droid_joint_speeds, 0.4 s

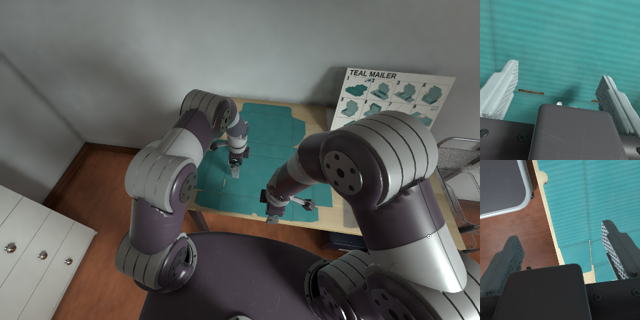R joints -35 -3 50 118 -30 9 -26, 288 -51 859, 15 1 -99, 99 1 15, 94. L joints -12 40 38 72 0 31 -77, 479 102 772, -2 1 -100, -100 -2 2, 94. Torso joints 668. Base. Camera 12 11 1531, 54 9 -83, 17 -99 0

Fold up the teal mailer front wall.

[-0.20, -0.25, 0.54, -0.35, -0.27, 0.06, 0.47, 0.00, 0.00, 0.12, 0.01, -0.07, 0.00, -0.06, 0.00, 0.00, 0.000, 0.000, 0.000, 0.000]
